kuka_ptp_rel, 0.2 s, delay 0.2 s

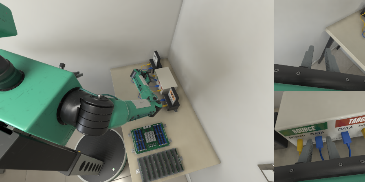R joints 38 25 -65 68 -7 -83 -73, 682 -333 48, 46 -66 -60, -82 -57 0, 32. L joints 26 60 -82 135 -23 -66 -93, 425 207 191, 81 -14 -57, -17 -99 0, 27. Torso joints 883. Base. Camera -34 -439 1019, 49 18 -85, 36 -93 0

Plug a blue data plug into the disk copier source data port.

R: PTP_REL {A1 -1.40, A2 3.68, A3 -1.03, A4 10.27, A5 -0.59, A6 -3.14, A7 -1.82}
R: GRIP(69.8)
